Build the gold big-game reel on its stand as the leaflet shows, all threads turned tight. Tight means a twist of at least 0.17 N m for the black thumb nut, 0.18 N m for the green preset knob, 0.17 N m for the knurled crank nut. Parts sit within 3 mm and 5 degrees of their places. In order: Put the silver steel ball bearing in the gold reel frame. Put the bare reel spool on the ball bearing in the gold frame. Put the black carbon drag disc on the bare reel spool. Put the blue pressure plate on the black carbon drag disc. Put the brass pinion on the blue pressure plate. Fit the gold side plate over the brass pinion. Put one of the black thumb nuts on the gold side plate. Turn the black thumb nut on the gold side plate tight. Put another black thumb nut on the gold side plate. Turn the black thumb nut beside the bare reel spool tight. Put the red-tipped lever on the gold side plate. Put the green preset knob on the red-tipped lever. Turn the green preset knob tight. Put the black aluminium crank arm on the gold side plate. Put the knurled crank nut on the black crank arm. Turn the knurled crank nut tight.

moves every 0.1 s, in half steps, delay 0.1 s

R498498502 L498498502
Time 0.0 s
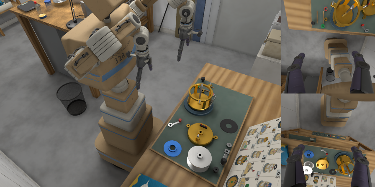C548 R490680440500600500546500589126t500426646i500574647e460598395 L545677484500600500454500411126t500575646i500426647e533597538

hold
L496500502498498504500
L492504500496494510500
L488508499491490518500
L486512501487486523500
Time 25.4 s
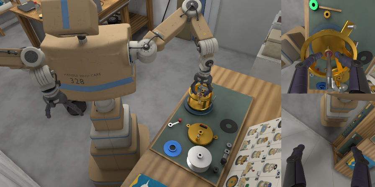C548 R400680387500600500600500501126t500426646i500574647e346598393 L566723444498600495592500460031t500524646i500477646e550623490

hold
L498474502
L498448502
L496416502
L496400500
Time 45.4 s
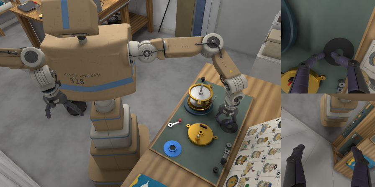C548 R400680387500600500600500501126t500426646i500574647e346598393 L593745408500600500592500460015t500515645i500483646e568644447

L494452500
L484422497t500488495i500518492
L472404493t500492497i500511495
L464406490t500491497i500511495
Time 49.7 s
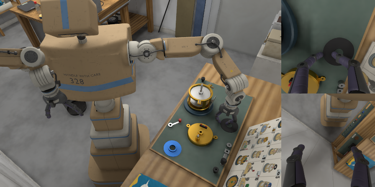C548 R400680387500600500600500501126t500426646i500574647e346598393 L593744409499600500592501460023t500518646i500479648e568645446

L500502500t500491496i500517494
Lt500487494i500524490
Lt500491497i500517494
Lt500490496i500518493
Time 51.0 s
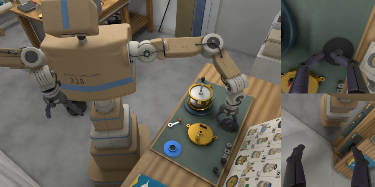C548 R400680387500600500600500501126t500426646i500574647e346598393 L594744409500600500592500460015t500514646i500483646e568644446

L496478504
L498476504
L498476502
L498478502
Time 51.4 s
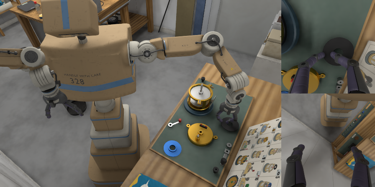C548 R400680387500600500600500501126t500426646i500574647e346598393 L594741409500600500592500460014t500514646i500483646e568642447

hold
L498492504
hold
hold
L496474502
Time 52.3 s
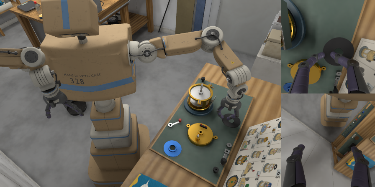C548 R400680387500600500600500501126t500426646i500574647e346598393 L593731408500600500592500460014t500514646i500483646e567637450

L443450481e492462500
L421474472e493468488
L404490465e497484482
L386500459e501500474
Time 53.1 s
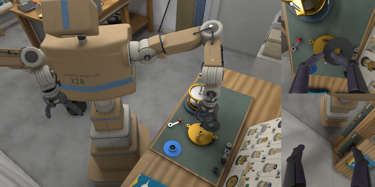C548 R400680387500600500600500501126t500426646i500574647e346598393 L558720395501600500592499460014t500514646i500483646e565628443

L376508452e459452390
L372522452
L378540454
L392556459
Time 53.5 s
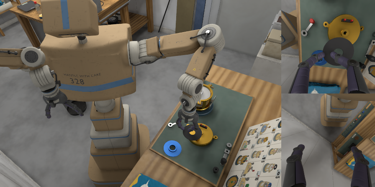C548 R400680387500600500600500502126t500426646i500574647e346598393 L535723386502600501592499460014t500514646i500483646e557620422

L411560468
L435558477
L459550486
L480536493
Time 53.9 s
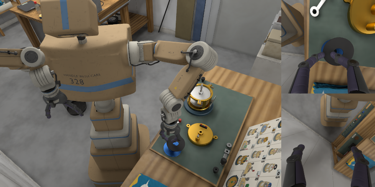C548 R400680387500600500600500502126t500426646i500574647e346598393 L516735379501600501592500460014t500514646i500483646e545624400

L494520498498500502500
L500508500
L500502500
hold
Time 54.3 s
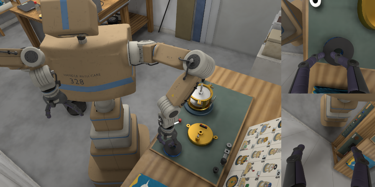C548 R400680387500600500600500502126t500426646i500574647e346598393 L514741378500600500592500460014t500514646i500483646e543628397

L498498502
hold
hold
Lt500485493
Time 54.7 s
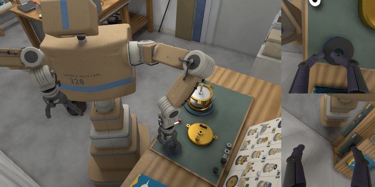C548 R400680387500600500600500501126t500426646i500574647e346598393 L514741378500600500592500460014t500514646i500483646e543628397

Lt500488494i500520491
Lt500499498i500507496
Lt500511500i500493500
Lt500514501i500488501
Lt500514501i500485502
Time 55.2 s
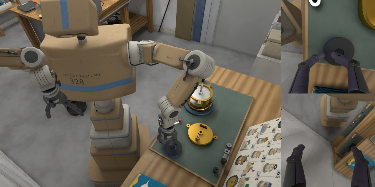C548 R400680387500600500600500501126t500426646i500574647e346598393 L514741378500600500592500460016t500517645i500485645e543628397

Lt500506501i500492501
Li500497500
Lt500499500
hold
L498496502t500501500
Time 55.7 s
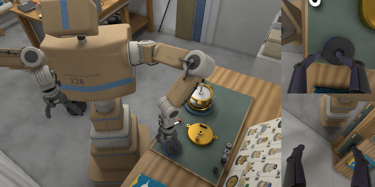C548 R400680387500600500600500501126t500426646i500574647e346598393 L514741378500600500592500460040t500529646i500472647e543628397

Lt500510500i500490500
hold
hold
hold
hold
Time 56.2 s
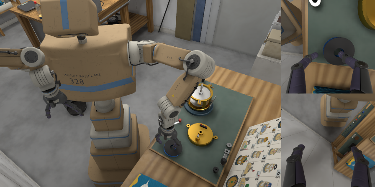C548 R400680387500600500600500501126t500426646i500574647e346598393 L514741378500600500592500460057t500538646i500463647e543628397

L498496502
L498494502
L498490502t500501500i500499500
L498486502t500513500i500487500
L500482502t500523500i500477500
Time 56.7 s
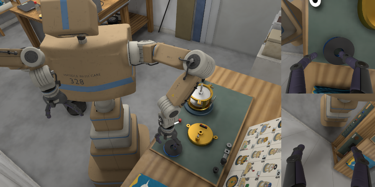C548 R400680387500600500600500501126t500426646i500574647e346598393 L513741378500600500592500460060t500538646i500462647e543627397

L500484500
hold
hold
L498496502
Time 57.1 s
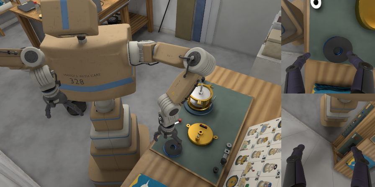C548 R400680387500600500600500501126t500426646i500574647e346598393 L514738378500600500592500460103t500560646i500441647e543626398

hold
hold
L506496500
L516494495
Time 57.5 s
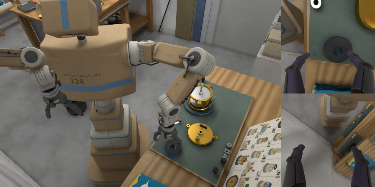C548 R400680387500600500600500501126t500426646i500574647e346598393 L514738378500600500592500460105t500561646i500440647e543626398

L526492491
L531492489
L522496493
L510502496
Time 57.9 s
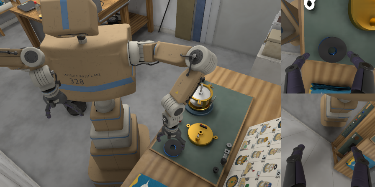C548 R400680387500600500600500501126t500426646i500574647e346598393 L519738376500600500592500460105t500561646i500440647e545625400

L500504500
L498502500
hold
hold
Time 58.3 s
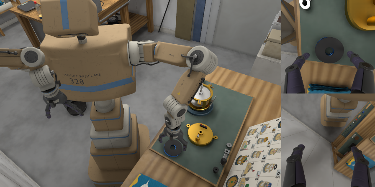C548 R400680387500600500600500501126t500426646i500574647e346598393 L520738375500600500592500460105t500561646i500440647e546626400

L500500504
L502506502
L504514500
L502516498
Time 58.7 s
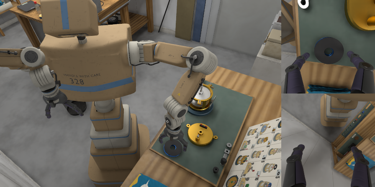C548 R400680387500600500600500501126t500426646i500574647e346598393 L520740375500600500592500460105t500561646i500440647e546627400

L500516500
hold
hold
hold
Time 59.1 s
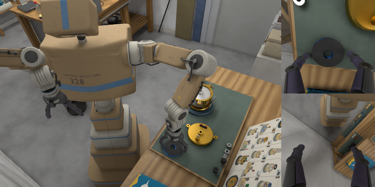C548 R400680387500600500600500501126t500426646i500574647e346598393 L521743375500600500592500460105t500561646i500440647e545629399

Lt500487500i500511500
hold
Li500511500
Lt500498500i500499500
L498498502t500501500i500509500
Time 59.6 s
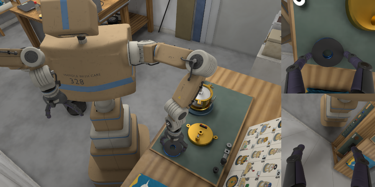C548 R400680387500600500600500501126t500426646i500574647e346598393 L521743375500600500592500460087t500551646i500447647e545629399

Lt500494501i500520500
Lt500488500i500528498
Lt500485500i500523498
Lt500479499i500526497
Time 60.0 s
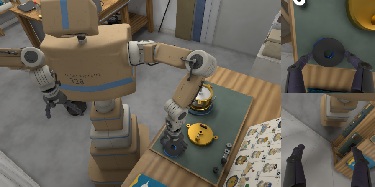C548 R400680387500600500600500501126t500426646i500574647e346598393 L521743375500600500592500460085t500553646i500452647e545629399

Lt500478499
Lt500479499i500526497
hold
Lt500483499i500527496
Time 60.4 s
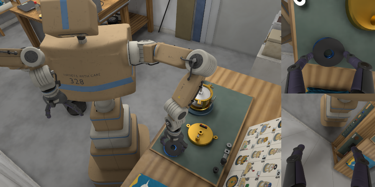C548 R400680387500600500600500501126t500426646i500574647e346598393 L521742375500600500592500460063t500542646i500462646e545629399

L500488502t500483496i500524494
L502468506t500482496i500523494
L509452518500500500500t500483497i500520495
L520446537t500488498i500514497
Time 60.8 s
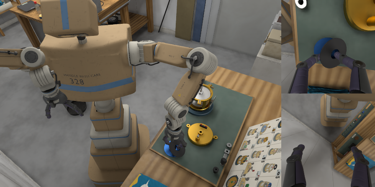C548 R400680387500600500600500502126t500426646i500574647e346598393 L521739375500600500592500460016t500522643i500489641e546627400

L535440560t500490498i500510498
L550428580t500491498i500509498
L550428584t500491498i500509497e562502627
L541440572t500492498e551524613
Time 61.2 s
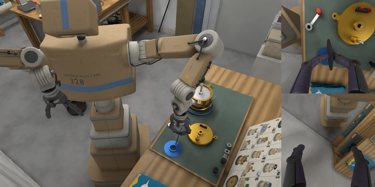C548 R400680387500600501600500502126t500426646i500574647e346598393 L530726388500600499592500460000t500513642i500498640e555621417

L533454556t500491498i500509497e534528588
L532456550t500491497i500510496e522524577
L530456551t500491497i500511496e511502573
L531454556t500490496i500513494e493462572
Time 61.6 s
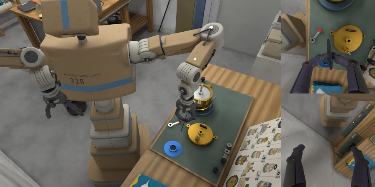C548 R400680387500600501600500501126t500426646i500574647e346598393 L537717399499600499592500460000t500512643i500498641e564627438

L535452558t500489496e475428573
L535452560i500513494e466428576
L545446572t500488495
L558436593
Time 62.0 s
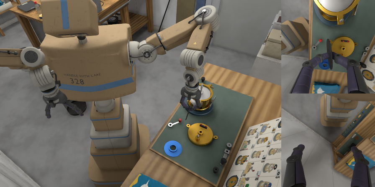C548 R400680387500600500600500501126t500426646i500574647e346598393 L544708410500600500592500460000t500512644i500498642e561616454

L565438609t500488495i500514493
L567450615e437484611
L567466609e450504592
L560482595e463508562
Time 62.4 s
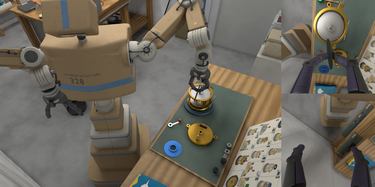C548 R400680387500600500600500501126t500426646i500574647e346598393 L558697432500600499592500460000t500512645i500498642e548607480

L543496570t500487494i500515492
L526508545
L511512523
L504510508
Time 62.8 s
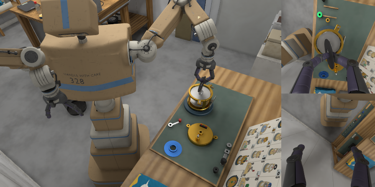C548 R400680387500600500600500501126t500426646i500574647e346598392 L566698444499600499592500460000t500512645i500498642e542609490

L500504502
L500502500
hold
hold
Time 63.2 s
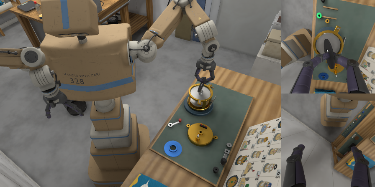C548 R400680387500600500600500501126t500426646i500574647e346598392 L566699444500600500592500460000t500512645i500498642e542610490

L498498502
hold
hold
L494492504
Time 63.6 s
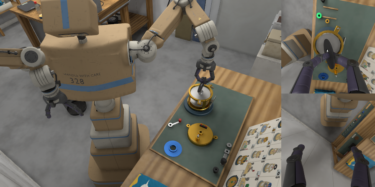C548 R400680387500600500600500501126t500426646i500574647e346598392 L566699444500600500592500460000t500512645i500498642e543610490

L490488506
L486480507
L482470507
L480468499
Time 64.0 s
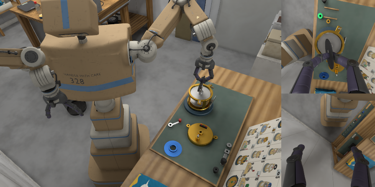C548 R400680387500600500600500501126t500426646i500574647e346598393 L564697445500600500592500460000t500512645i500498642e541609491

L479474487
L478484465
L472492447
L467498428
